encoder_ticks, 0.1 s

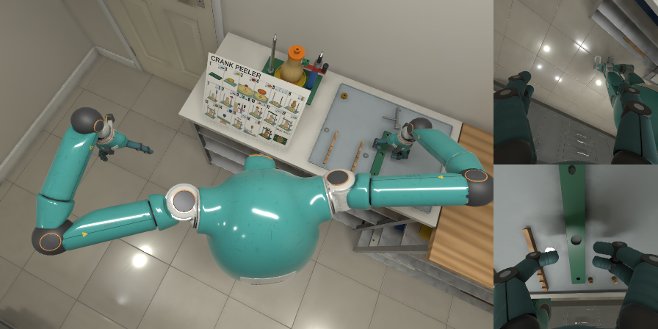R joints 64 128 -90 116 -73 54 -62, 223 -563 55, 0 1 -100, -52 -86 -1, 46, tips 0 -32 129, 12 31 130, -12 31 130. L joints 105 127 -70 127 -60 104 -63, 232 430 277, 0 0 -100, 0 -100 0, 126, tips 0 75 145, 12 -74 147, -12 -74 147. Torso joints 476. Base. Camera -115 61 1131, 30 -3 -95, -10 -100 0
2780,3500,1021,3370,1222,2657,1347,46,0,-32,129,12,31,130,-12,31,130,3239,3496,1250,3495,1368,3226,1331,126,0,75,145,12,-74,147,-12,-74,147,476,0,0,2048

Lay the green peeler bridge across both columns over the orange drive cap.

2779,3501,1018,3369,1223,2654,1339,46,0,-33,130,12,32,131,-12,31,131,3239,3496,1250,3495,1368,3226,1331,126,0,75,145,12,-74,147,-12,-74,147,476,0,0,2048
